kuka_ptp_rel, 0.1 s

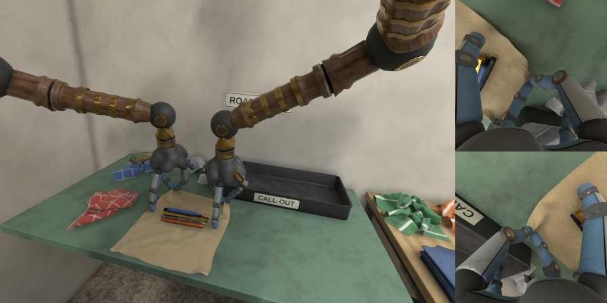R joints 23 79 -124 101 57 -60 2, 615 -35 46, 19 0 -98, -1 100 0, 0, tips 0 -9 180, 116 0 177, 0 10 180, -115 0 177. L joints 50 61 -112 107 45 -75 -32, 616 161 50, 20 0 -98, 16 99 3, 0, tips 0 11 176, 115 0 177, 0 -8 174, -129 0 171. Torso joints 478. Base. Camera -42 -196 485, 90 22 -36, 26 -96 6

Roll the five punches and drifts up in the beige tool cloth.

R: PTP_REL {A1 0.32, A2 0.16, A3 -0.05, A4 1.44, A5 -1.50, A6 -0.67, A7 1.49}
L: PTP_REL {A1 0.87, A2 0.07, A3 -0.41, A4 1.54, A5 -1.16, A6 -0.06, A7 0.78}
